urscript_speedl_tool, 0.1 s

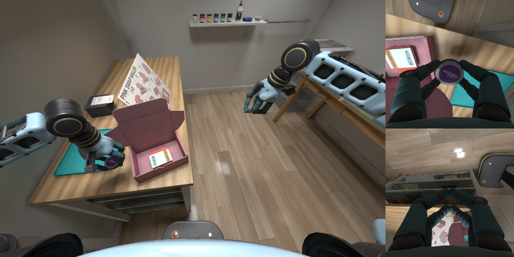R 235 349 393, -21 97 14, 0 14 -99, 0, tips 19 -7 130, 19 6 131, -19 7 130, -19 -7 130. L -287 428 206, -1 100 0, -94 -1 -34, 31, tips 19 23 130, 19 -24 131, -19 -24 131, -19 24 131. Base. Head 0 50. Camera 549, 0 77 64, 100 0 0

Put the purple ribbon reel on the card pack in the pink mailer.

speedl(in_tool([0.000, 0.000, 0.000, 0.00, 0.00, 0.00]), a=5) # right
rq_move(255) # right
set_thumb([0.000, 0.000, 0.000]) # right
set_index([0.000, 0.000, 0.000]) # right
set_middle([0.000, 0.000, 0.000]) # right
set_ring([0.000, 0.000, 0.000]) # right
speedl(in_tool([-0.026, -0.274, 0.031, 0.01, 0.00, -0.09]), a=5) # left
rq_move(219) # left
set_thumb([0.000, 0.000, 0.000]) # left
set_index([0.000, 0.000, 0.000]) # left
set_middle([0.000, 0.000, 0.000]) # left
set_ring([0.000, 0.000, 0.000]) # left
set_base([0.000, 0.000, 0.00])
set_head([0.00, 0.00])
